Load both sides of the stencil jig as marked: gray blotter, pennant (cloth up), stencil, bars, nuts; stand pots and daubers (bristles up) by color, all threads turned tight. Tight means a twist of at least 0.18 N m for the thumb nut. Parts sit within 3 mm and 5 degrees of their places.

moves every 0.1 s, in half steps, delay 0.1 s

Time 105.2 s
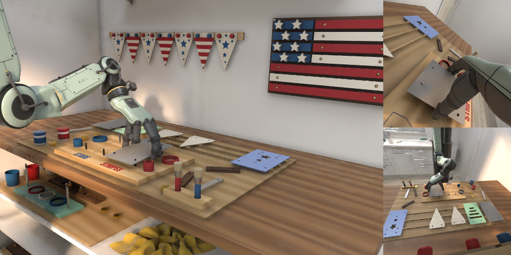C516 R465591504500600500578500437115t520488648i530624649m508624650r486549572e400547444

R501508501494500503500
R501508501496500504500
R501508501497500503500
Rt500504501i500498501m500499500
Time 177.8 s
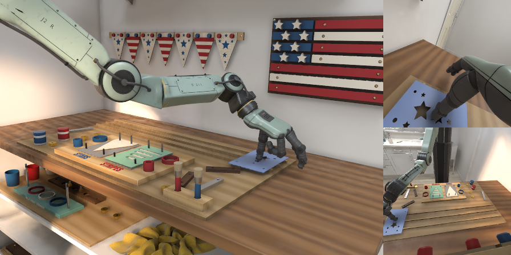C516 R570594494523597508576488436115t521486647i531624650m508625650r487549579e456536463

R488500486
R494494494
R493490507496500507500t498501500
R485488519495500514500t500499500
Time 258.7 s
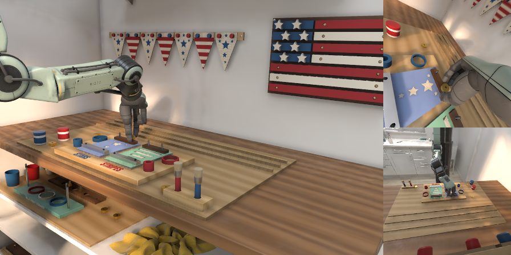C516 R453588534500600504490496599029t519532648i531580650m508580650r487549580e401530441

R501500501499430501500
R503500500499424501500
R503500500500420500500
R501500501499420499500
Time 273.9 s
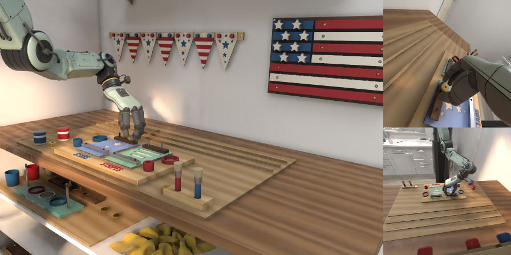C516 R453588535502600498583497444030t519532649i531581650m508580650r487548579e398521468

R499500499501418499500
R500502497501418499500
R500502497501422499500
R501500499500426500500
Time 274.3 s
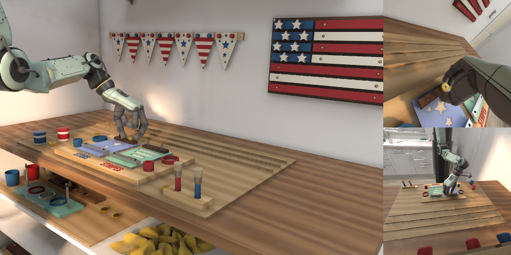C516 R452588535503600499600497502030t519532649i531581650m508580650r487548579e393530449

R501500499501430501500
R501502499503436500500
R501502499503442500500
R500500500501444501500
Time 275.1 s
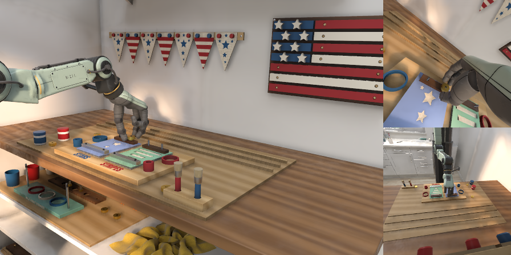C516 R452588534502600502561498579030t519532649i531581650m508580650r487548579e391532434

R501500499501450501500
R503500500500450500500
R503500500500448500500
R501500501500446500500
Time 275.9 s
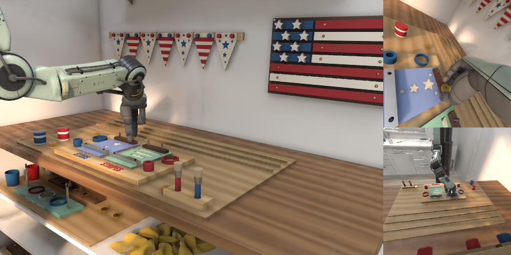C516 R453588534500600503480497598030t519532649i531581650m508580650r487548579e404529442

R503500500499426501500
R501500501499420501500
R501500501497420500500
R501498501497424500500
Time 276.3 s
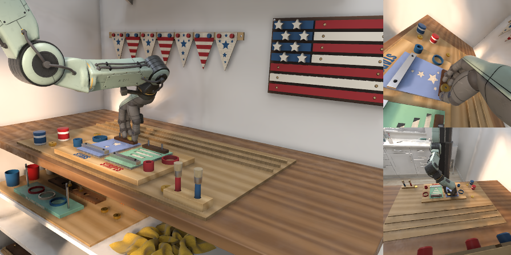C516 R453588535498600502430497571030t519532649i531581650m508580650r487548579e418522455

R500498500499426501500t500501500i500498500m500499500
R500500500499432501500t500505500i500495500m500496500
R500500500497442500500t500506500i500494500m500495500
R500500500499448499500t500506500i500493500m500495500
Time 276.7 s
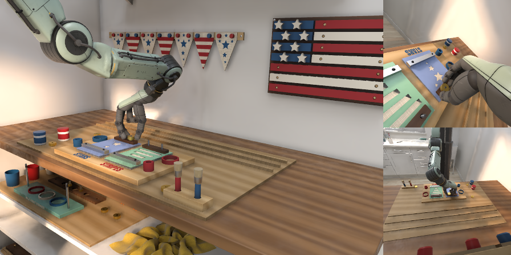C516 R453588535497600501404497528022t519535649i531576650m508577650r487548579e429510470

R501500501500450500500t500501500i500493500m500495500
R500500500500460500500t499502499i500498499m500499499
R499500501499478499500t500508497i499497498m500497498
R501500501499502499500t500514496i499495497m500495497r500500497
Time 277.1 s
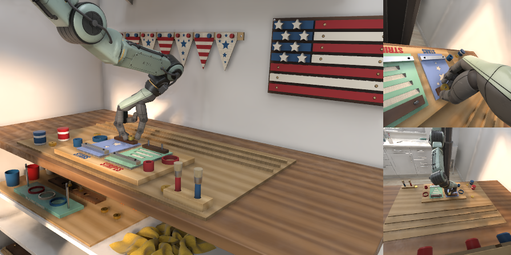C516 R453588535497600500400497500019t520535649i531573650m508574650r487548579e433500479

R500498500499528499500t501518495i499492498m499493498r500500496
R500498500500544500500i499492498
R499498499500550500500r500500497
R499500499500554500500m500493497r500500497
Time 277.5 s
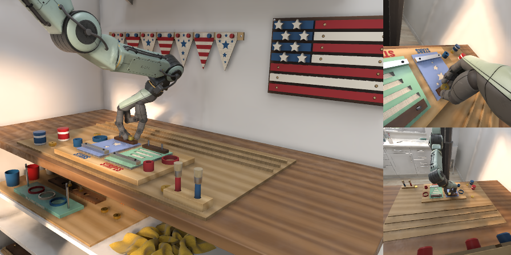C516 R453588535497600500404497527017t519538648i531573650m507574650r487548575e429509470

R499500499500562500500r500500497
R499498499500568500500r500501497
R499500499501572499500
R497500500501576499500r500501497
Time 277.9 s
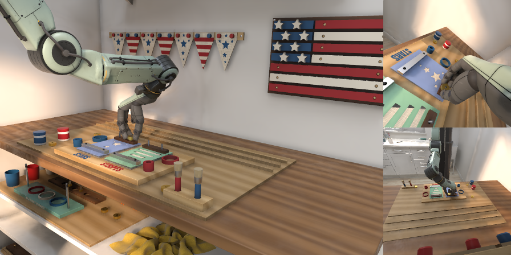C516 R453588534498600501429498570016t519538648i531572650m508574650r487549571e419521456

R497498500501580499500
R497500500501578499500t504516496r500501498
R497500500501572499500
R497500500501568499500r500502499
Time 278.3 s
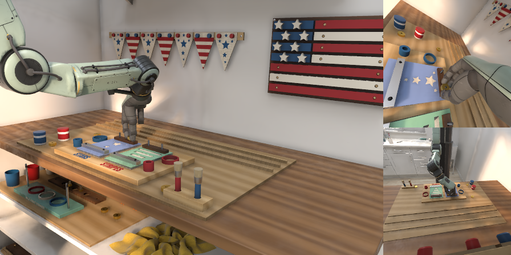C516 R453588534499600502480497598016t518537649i531572650m508574650r487550568e404529443

R497500500501564499500
R497500500501558499500
R497500500499554499500
R499500501499554499500
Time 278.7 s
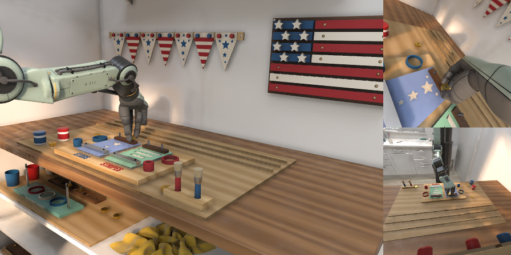C516 R453588534500600503525497597016t518538649i531572650m508574650r487552568e395532436

R499500501500552497500
R497500500500550497500
R499500501499550499500
R499500501499550499500t505515495i498492497
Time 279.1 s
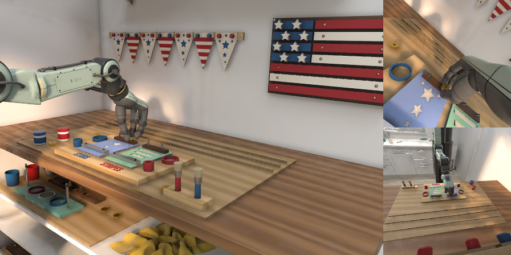C516 R453588534501600503560497580016t519538649i531573650m508574650r487552568e391533433

R499500501499552499500
R499500501499552499500
R499498501499554499500
R499498501499554499500
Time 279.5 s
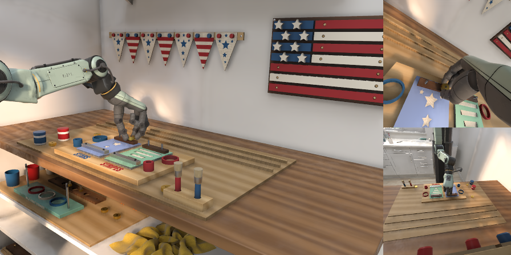C516 R453588534502600502587497550016t520538648i531573650m508574650r487552568e390532436

R497500503499556499500
R499498504497564500500
R500498503497568500500
R500498503497572500500
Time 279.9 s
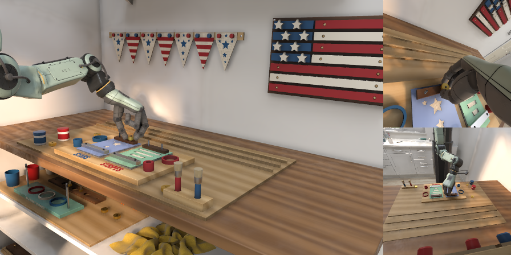C516 R453588535503600501600497505016t520538648i531573650m508574650r487552568e392530447

R500498503497578500500
R500498503497582500500
R500498503497582500500
R500498503497580500500
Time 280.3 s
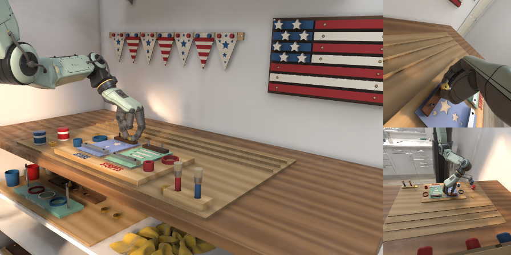C516 R453589535503600500585498447016t520538648i531573650m508574650r487552568e397523466

R500498503496576501500
R501498501496570501500
R501498501499562501500
R501498501499558501500
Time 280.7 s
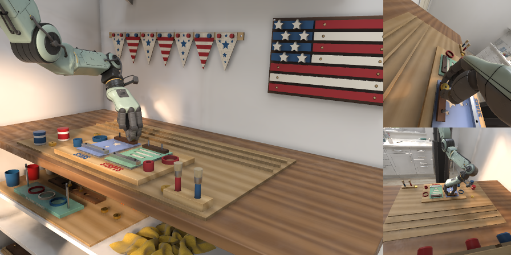C516 R453589535502600498546497411016t520538648i531573650m508574650r487552568e405511483

R501496501497548503500t502508498i499495498m500496498
R500496500497530503500t500501500i500499500m500499500
R500496500499516501500t500499500i500501500m500501500
hold
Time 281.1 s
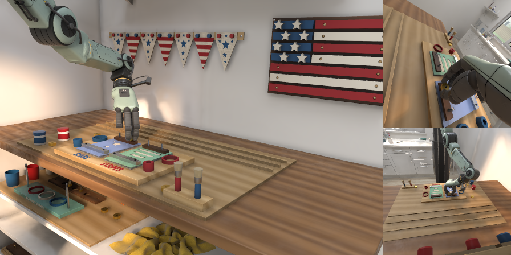C516 R453588535501600497522497402019t520537649i532574650m508575650r487552568e411501491

Rt500499500i500501500
Rt500499500i500501500m500501500
Rt500496500i500504500m500504500
Ri499504500m500505500
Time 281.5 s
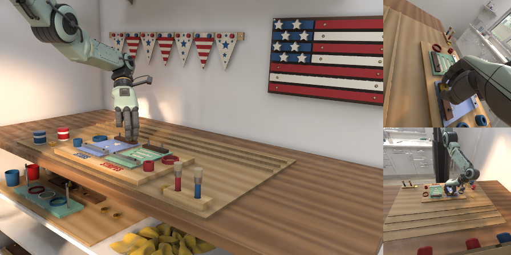C516 R453588535501600497521497402023t520535649i532577650m508578650r487552568e412501492

Rt500498500m500503500r500499502
R500500500500498500500t500499500r500498506
R500500500500482500500r500499506
R499502499500460500500r500499507
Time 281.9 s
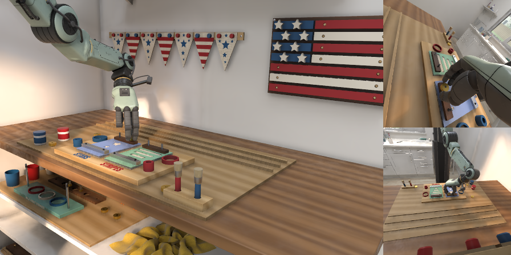C516 R453588535501600497527497404028t520533648i531580650m508581650r487550573e410503490

R499502499501448499500r500499506
R500498497501446499500r500498504
R500498497500438500500r500499502
R499502499500430500500
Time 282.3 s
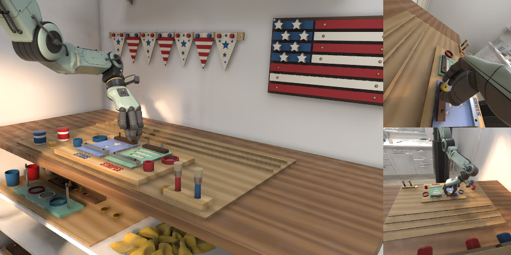C516 R453588535502600498564497423029t520533648i531580650m508581650r487548579e402516477

R499502499501424499500r500500501
R499500499501420499500
R500500497501418499500
R500502497501418499500
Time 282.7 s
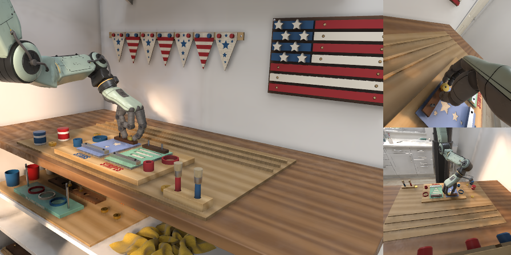C516 R452588535503600499596497473029t520533648i531580650m508581650r487548580e395527457

R500502497501424499500
R500500500501428499500
R500500500503432500500
R501502499503438500500
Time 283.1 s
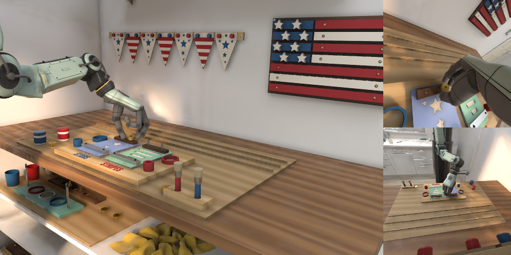C516 R452588535503600500596497528029t520533648i531580650m508581650r487548580e391531441

R501502499501442501500
R501500499501444501500
R501500501503446500500
R500502500503448500500
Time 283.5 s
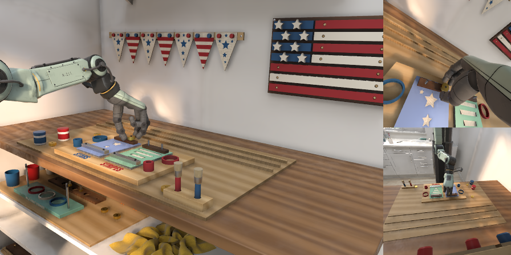C516 R452588534503600502575497566029t520533648i531580650m508581650r487548580e390532434

R501500499500450500500
R501500499500450500500
R503500500501450501500
R503502500501450501500
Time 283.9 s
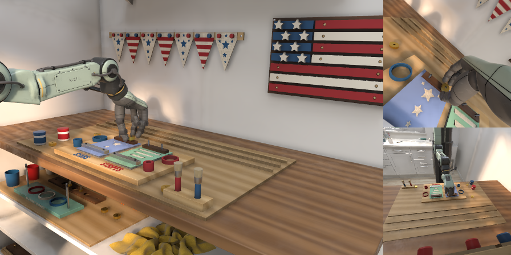C516 R453588534502600503545497589029t520533648i531580650m508581650r487548580e392532434

R501500499500450500500
R501500499500448500500
R501500499500446500500
R501500501500440500500
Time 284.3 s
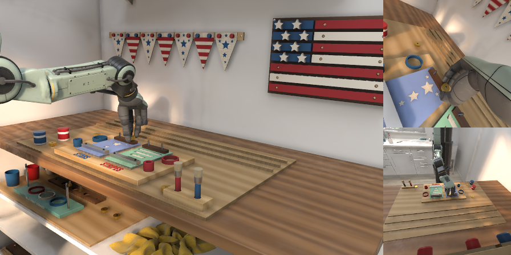C516 R453588534501600504506496600029t520533648i531580650m508581650r487548580e398531438

R501500501499434501500
R503500500499432501500
R503500500499428501500
R501500501497422500500
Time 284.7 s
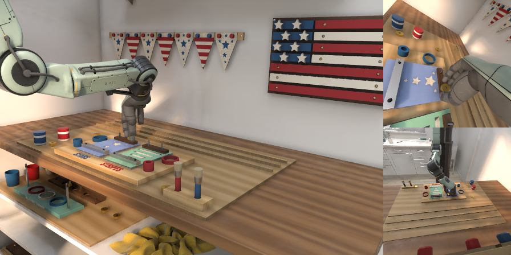C516 R453588534499600503456496590029t520533648i531580650m508581650r487548580e410527448

R501498501499420499500
R500498500499422501500
R501500499499424501500
R501500501497432500500t500503500i500496500m500496500
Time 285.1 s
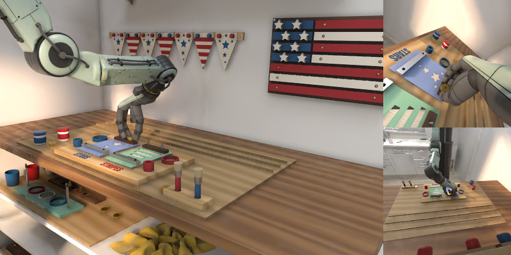C516 R453588534498600503413497550029t520533648i531580650m508581650r487548580e424516462

R499500501497442500500t500504500i500494500m500495500
R500500500499448499500t500504500i500494500m500495500
R500500500499450499500t500499500i500494500m500495500
R500500500497456500500i500499500m500495500
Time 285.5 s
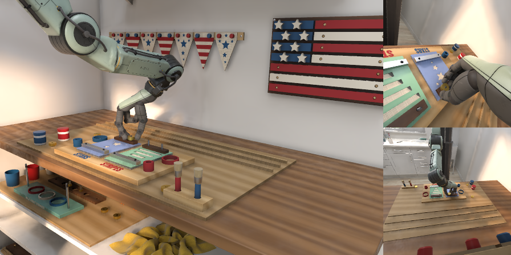C516 R453588535497600501401497510021t520534649i531574651m508574650r487548580e432504475

R501500501497476500500m500495500
R501500501500500500500t500505499i499495498m500499499
R501500499500526500500t500511498i499492498m500497498r500500497
R501498496500544500500t501515496i498489497m500494497r500500496
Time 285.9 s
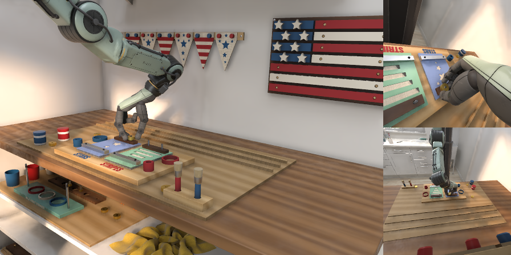C516 R453589535497600500400497508018t519536648i531574650m508572650r487548579e433503477

R500498497500550500500t502514496m500493497
R500498500500552500500r500500497
R500500500500562500500t504513497r500500497
R500498497501570499500r500500497
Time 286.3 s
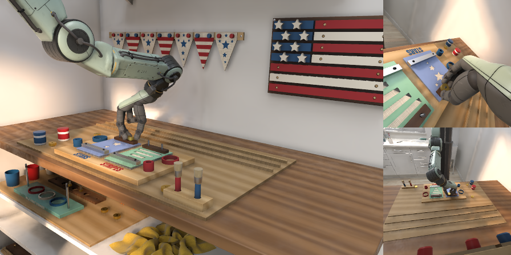C516 R453589535497600501412497547017t519536648i531573651m508571650r487549574e425515464

R499498496501576499500m500495498r500501497
R499500499501578499500m500494497r500501497
R497500497500580500500t503514496r500501497
R499500496500578500500r500501497
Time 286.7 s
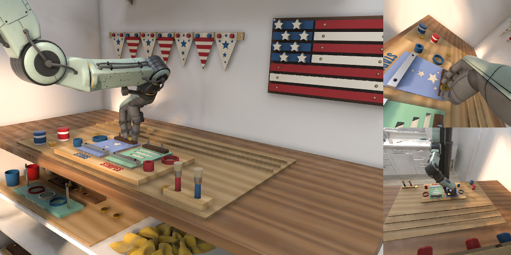C516 R453589535499600502453498588017t519536648i531573651m508572650r487550570e411526449

R497500497501572499500
R497500497501568499500t504513496r500501498
R497498497501564499500
R496498499501558499500
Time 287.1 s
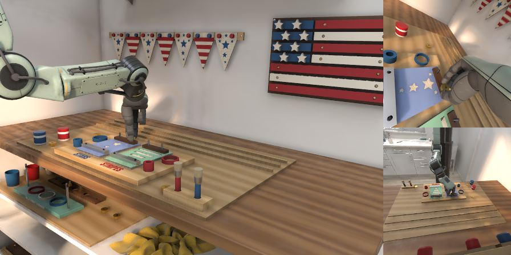C516 R453589534500600503504497600017t519537648i531573651m508572650r487551568e399531439

R496500499501556499500
R496498499500554500500
R496498499499552499500
R497500500499550499500
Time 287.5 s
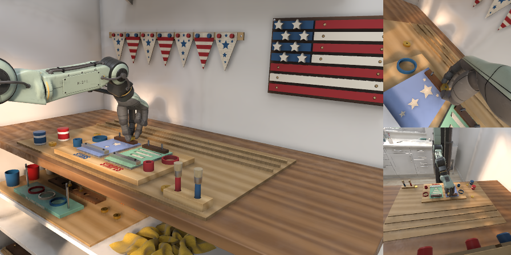C516 R453589534501600503544497590017t519537648i531573651m508572650r487551567e392532434

R497498500499548499500
R497498500499550499500
R497500500499550499500
R497498500499550499500
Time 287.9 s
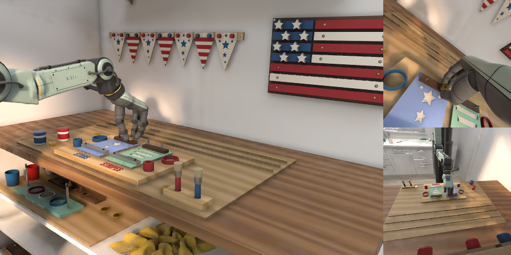C516 R453589534502600502574497568017t519537648i531573651m508572649r487551567e390532434

R496498501499554499500
R496498501499556499500
R496498501499558499500
R497498503500562500500
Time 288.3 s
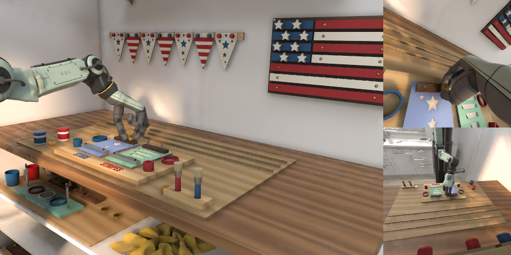C516 R453589534503600502595497531017t520537648i531573651m508572649r487551567e391532440

R497498503499568501500
R497498503497572500500
R499498504497578500500t504513497i498489496m499494498r500501500
R499498504497582500500
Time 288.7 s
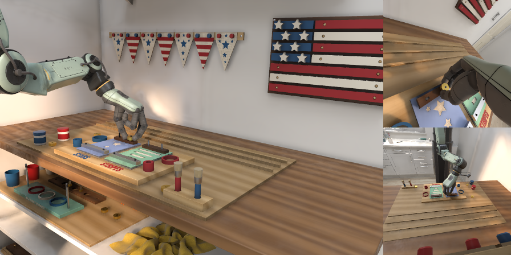C516 R453589534503600501597497477017t520537648i531573651m508572649r487551567e394528455

R499498504497582500500
R499498504499580501500
R499498504499578501500
R500498503497570503500
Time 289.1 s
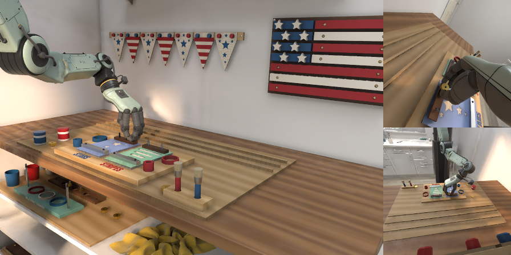C516 R453589535503600499567497425016t520537648i531573650m507572650r487552567e401517475

R501498504497562503500
R501498504499558501500
R500498503499550501500t501507498i499494498m500497499
R500496503499532501500t500501500i500499500m500499500
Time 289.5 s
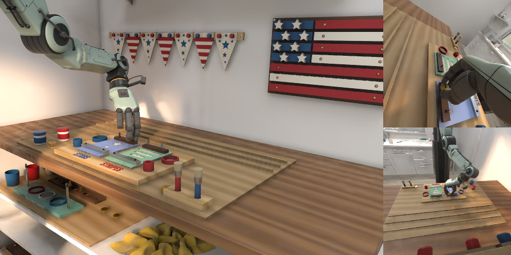C516 R453589535502600498529497404017t520537648i531574650m507572650r487552567e409505488

R501496501499516501500t500499500i500501500m500501500
hold
Rt501499500i500501500m500501500
Rt501499500
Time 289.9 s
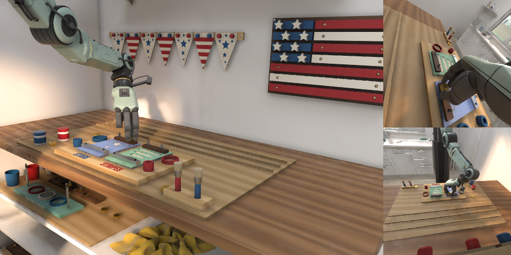C516 R453588535501600497522497402021t520535648i531576651m507574650r487552567e411502491

Rt501495500i499504500m500504500
Rt500496500i499506499m500507499r500498505
Ri500504499r500499506
R500500500500498500500t499500500m501503500r500499506
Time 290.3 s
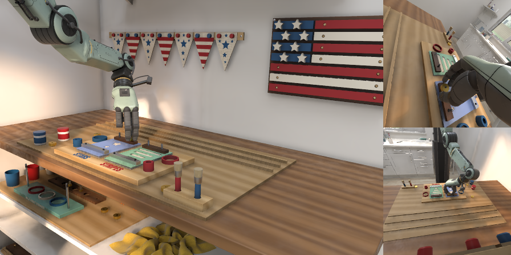C516 R453588535501600497522497402030t520531649i531581650m507580649r487550572e411502491

R499500501500480500500t499501500r500499506
R499500501500458500500r500498505
R499500499500446500500r500499504
R497500497500440500500
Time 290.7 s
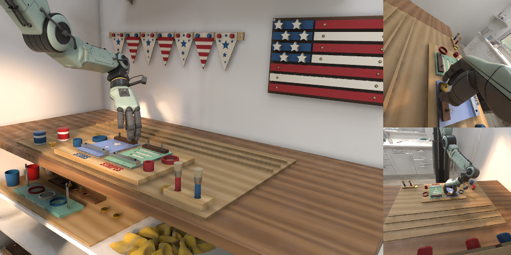C516 R453588535501600497547497412030t520532649i531581650m508581650r487549578e406510484

R499502499501434499500
R499502499501428499500r500500501
R499500499501422499500i500499500
R499500499501418499500
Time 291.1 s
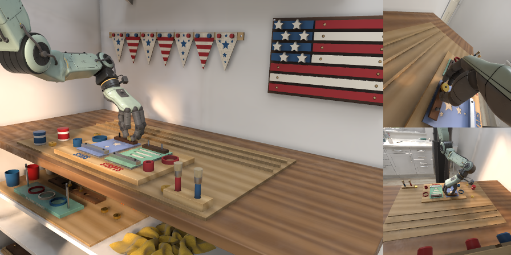C516 R452588535502600499586497449030t520532649i531581650m508581650r487549580e397523466

R500502497501416499500
R500502497501420499500
R500500497501426499500
R500500500501430499500
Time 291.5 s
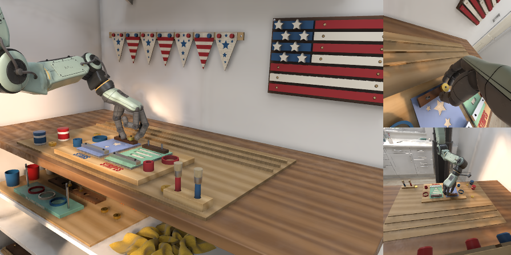C516 R452588535503600500600497507029t520532649i531580650m508581650r487549580e392530447

R500502500503434500500
R500502500501440501500
R501502499501444501500
R503500500503446500500
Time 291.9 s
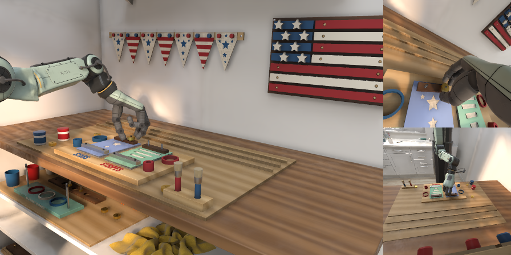C516 R452588535503600501585497552029t520532649i531580650m508581650r487549580e391532437

R501502499503446500500
R500500500501448501500
R501500499500450500500
R503500500500450500500
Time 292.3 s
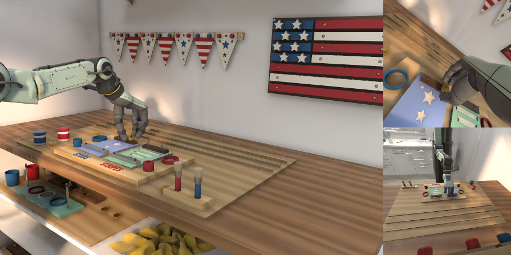C516 R452588535502600503558497581029t520532649i531580650m508581650r487549580e391533433

R501502499500450500500
R500500500501450501500
R501500501501450501500
R503500500500448500500
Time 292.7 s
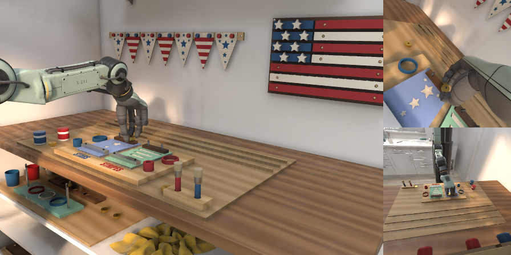C516 R453588535501600504524496597029t520532649i531580650m508581650r487549580e395532436

R501500499500444500500
R503500500499438501500
R503500500499434501500
R503500500500432500500
